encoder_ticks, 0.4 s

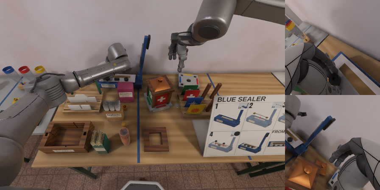R joints 86 61 -65 113 -111 76 -117, 584 -115 323, 0 0 -100, 98 19 0, 64, tips 12 11 134, 26 91 135, 7 91 136, -11 43 71. L joints 59 31 -62 76 37 -107 126, 736 248 82, 0 -1 -100, -22 -98 1, 27, tips 15 -29 134, 25 -72 136, 6 -73 135, -11 -43 71. Torso joints 760. Base. Head 2 50. Camera 134 2 653, 63 3 -77, 4 -100 0
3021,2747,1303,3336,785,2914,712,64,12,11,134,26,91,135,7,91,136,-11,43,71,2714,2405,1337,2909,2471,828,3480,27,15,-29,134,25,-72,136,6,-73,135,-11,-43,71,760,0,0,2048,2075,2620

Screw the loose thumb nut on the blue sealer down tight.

3020,2748,1303,3336,785,2913,712,64,12,10,134,26,91,135,7,91,136,-11,43,70,2691,2501,1284,3046,2423,984,3289,6,16,-39,132,25,-65,134,6,-66,134,-11,-43,69,761,0,0,2048,2075,2620
